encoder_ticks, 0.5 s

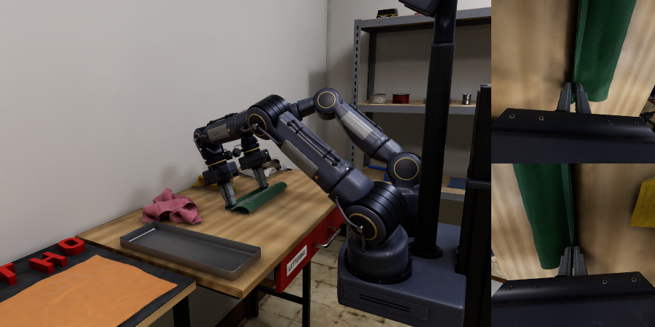R joints -10 54 6 57 -18 95 -70, 535 -119 822, -35 0 -94, 94 1 -35, 2. L joints -15 55 -1 56 -12 94 -69, 535 96 822, -35 -1 -94, -94 -2 35, 7. Torso joints 358. Base. Camera -106 1013 1219, 52 -82 -24, -85 -53 -3
1940,2660,2116,2701,1843,3124,1248,2,1880,2675,2035,2687,1914,3116,1259,7,358,0,0,2048

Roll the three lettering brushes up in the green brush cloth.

1941,2657,2116,2709,1842,3114,1249,20,1880,2671,2035,2696,1912,3104,1260,20,358,0,0,2048
